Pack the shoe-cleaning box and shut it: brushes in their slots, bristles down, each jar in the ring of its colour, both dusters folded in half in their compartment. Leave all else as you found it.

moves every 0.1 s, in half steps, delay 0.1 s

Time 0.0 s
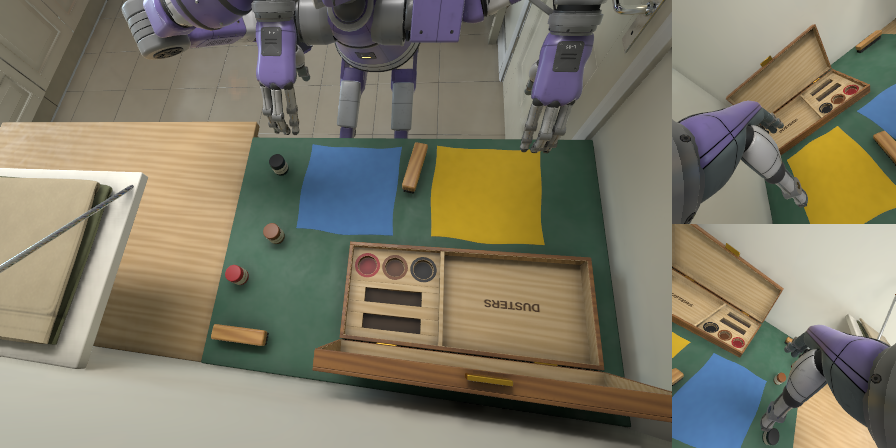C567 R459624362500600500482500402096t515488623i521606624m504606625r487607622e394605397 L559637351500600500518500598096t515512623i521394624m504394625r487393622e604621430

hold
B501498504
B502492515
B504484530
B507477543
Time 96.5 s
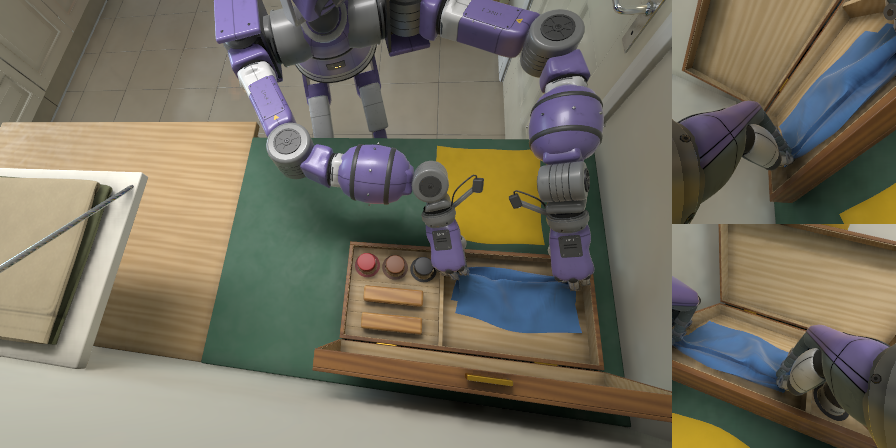C567 R535696299536592483488486402000t513541623i518552625m507544568r490542560e448653355 L585696293535592483511514598000t514461625i517450625m506456574r490460566e580647398

hold
Li500498500
hold
hold
hold
hold
hold
Ri500497499
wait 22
R500496500 L500494500
R500478500t501501499i500499500m500500501r500500501 L501474502t500499499i499496501
R500454504t501498500i500503501m500500503r500499503 L503448507t500498499i499497501
R502434523t501489500i499511501m500500505r500499505 L504430528501500502500t500504499i499490501e515466528
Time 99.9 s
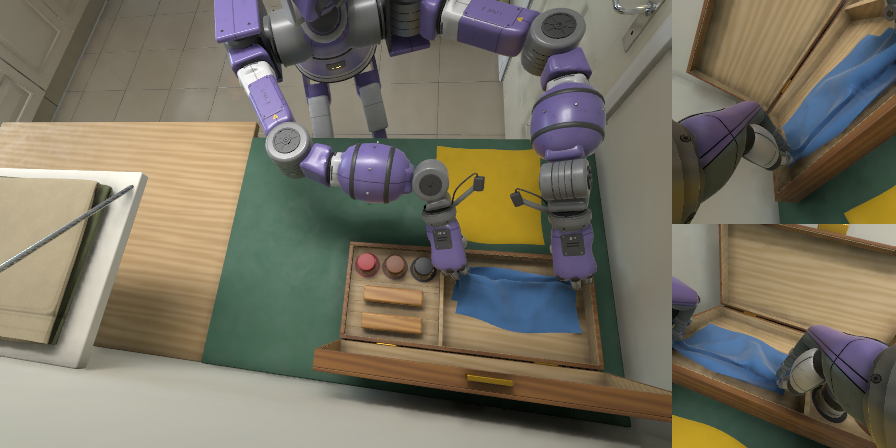C567 R535692299536592483488486402000t513541623i518552626m507544569r490542561e448652354 L585692293535592483511514598000t514462625i517449626m506456574r490460566e580646398

R504430544501498502500t501493501i499508501m499500505r500499505 L503428552502498506500t500502499i499495500e525466548
R503448565504490511500t501490501i498510500 L501452577506496515500t500507500i499491500
R500474579508484521500t500489500i498511499 L497480593512492525500t500510500i498485500
R498494584510482526500t500486500i498514499 L498498601515490533500t500515501i499483499
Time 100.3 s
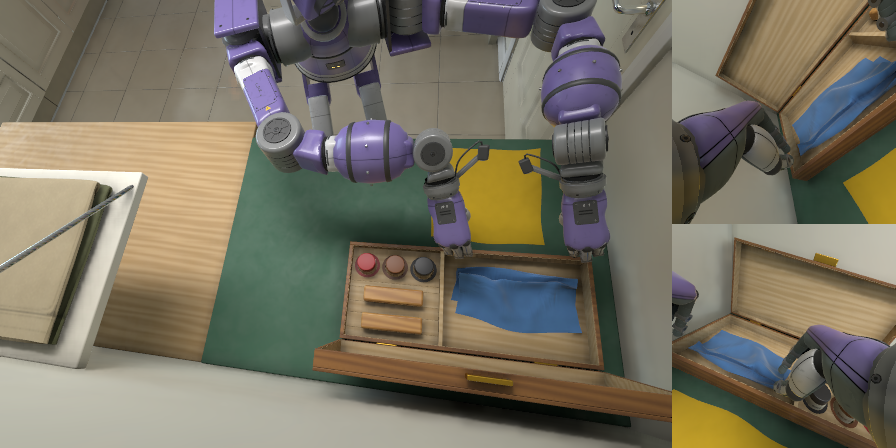C567 R535680310532594486494487401007t514531624i517563626m506544574r490540566e447644354 L585680306529595486508512599001t514466624i516443627m506456574r490460566e585640408

R496502585509480529500t500484500i499517500 L496506602515490535500t500517500i499483499
R498504584509480529500t500486500i499514500 L495514600514492531500t501517500i500484499
R498506584511480528500 L493524599514492527500
R496514585509482524500t501496500 L494538590510494520500
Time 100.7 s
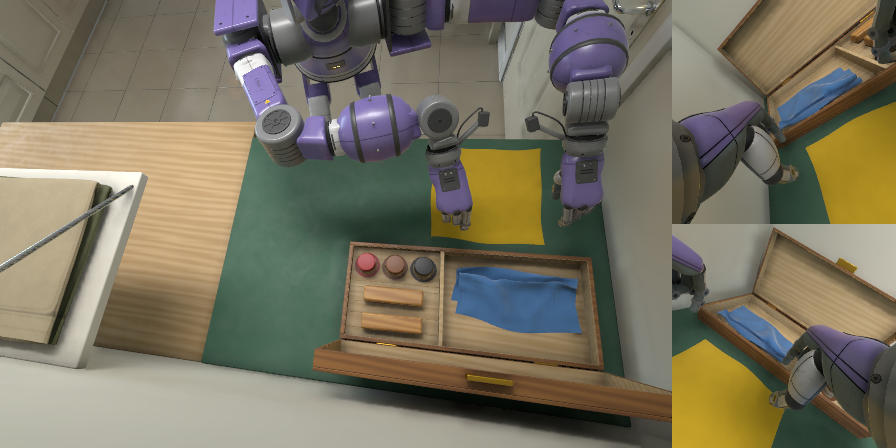C567 R533680328513599495510493401034t514513624i515581626m506544574r490540566e448640355 L582682328507600496500504600031t515485624i515421626m506456574r490460566e590643425

R495526583508486521500 L495548577506498511500t500502500
R495538577505490513500 L496548562
R496546568503494507500 L495540543
R497544553 L496526523
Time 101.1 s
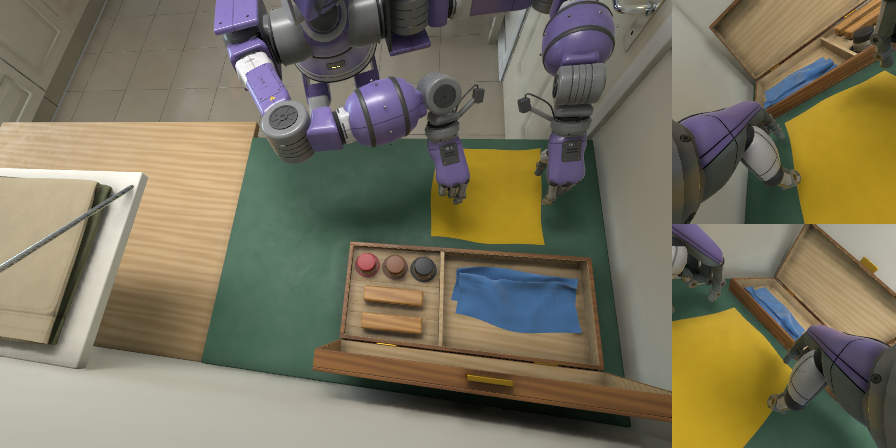C567 R532687345501600499520499402037t515511624i515583626m506544574r490540566e451639356 L581691343501600500498500600037t515489624i515417625m506456574r490460566e592647440

R498538539i500499500 L499510509501500502500
R498522522
hold
hold
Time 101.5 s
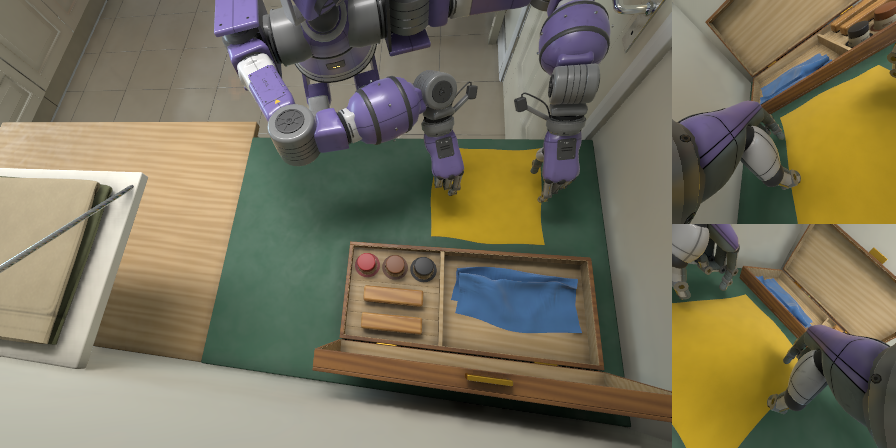C567 R531693353500600500520500402037t515511624i515583626m506544574r490540566e453643357 L580693345500600500498500600037t515489624i515417625m506456574r490460566e592647443

hold
R500524500 L498526501500498500500
R500548500 L499550503
R500550500 L501550502
R500536500e499532498 L500536500
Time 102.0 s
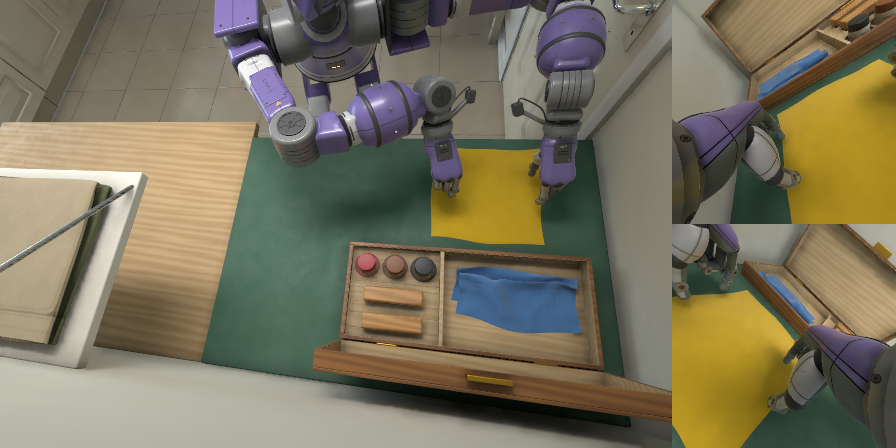C567 R531698353500600500520500402037t515511624i515582626m506544574r490540566e453645357 L580698345500600500497500600037t515489624i515417625m506456574r490460566e592648443

R500518500e495526498 L498518501
hold
L500502500
R500502500
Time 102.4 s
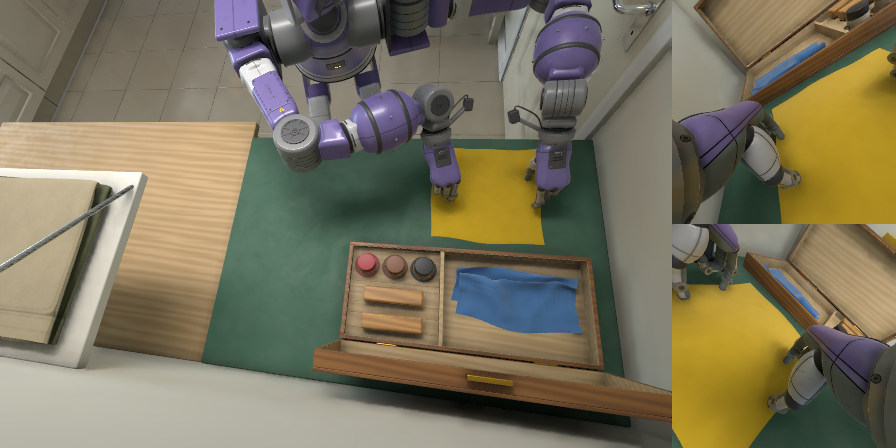C567 R531703353500600500520500402037t515511624i515582626m506544574r490540566e453650356 L580703345500600500497500600037t515489624i515417625m506456574r490460566e592649443

Li500501500
R500504500 L500504500
R500506500
L500506500
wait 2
R499508498t499503501i500498500 L500508500t500497500i500503500
Rt500505501i500496500 Lt500495500i500505500
R500506500t500505500i500496500
Ri500495500
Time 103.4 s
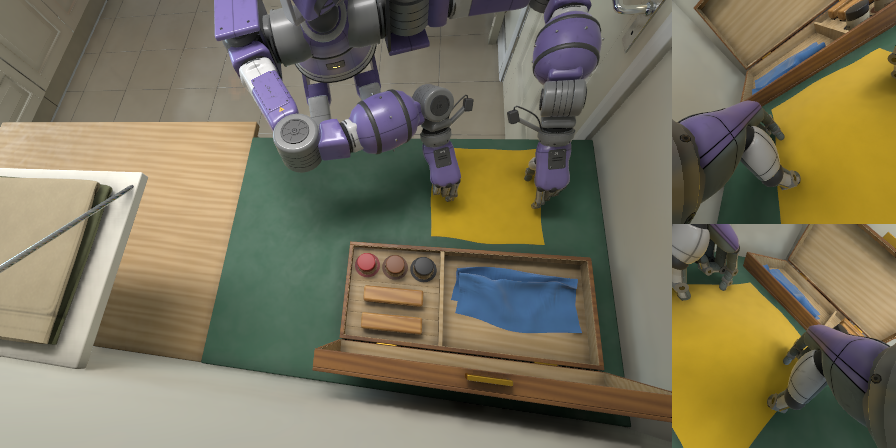C567 R531703353500600500520500402035t515512625i515580626m506544574r490540566e453650356 L580703345500600499497501600037t515489624i514418625m506456574r490460566e592649443

Ri500495500 Li501505500
R499506498t500505500 Lt501499500
Ri500494500 Lt501496500i501503500
Ri500494500 Lt501489500i501510500m500500498r500500499
Rt500501500i500494500 Lt501482498i502516498m500500497r500500497
Ri501493500 Lt501481498i502518498m500500497
Ri501492500 Lt501482497i502517497m500500497r500500497
